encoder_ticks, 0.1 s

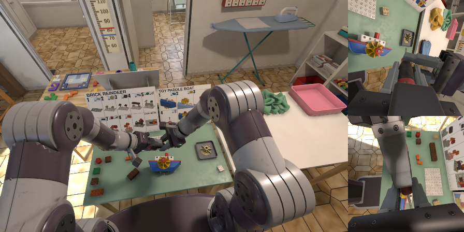R joints -4 1 57 95 67 40 28, 385 -31 264, 7 60 -80, 98 10 16, 27. L joints -8 3 50 106 91 43 -73, 378 -7 283, 16 -71 -69, -4 -70 71, 31. Torso joints 773. Base. Camera 18 -15 905, 63 -12 -77, -19 -98 0
1997,2061,2701,3125,2806,2507,2367,27,1960,2087,2621,3257,3081,2533,1212,31,773,0,0,2048

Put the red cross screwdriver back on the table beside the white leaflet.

1997,2061,2701,3125,2807,2507,2368,0,1959,2086,2622,3259,3081,2533,1212,60,773,0,0,2048
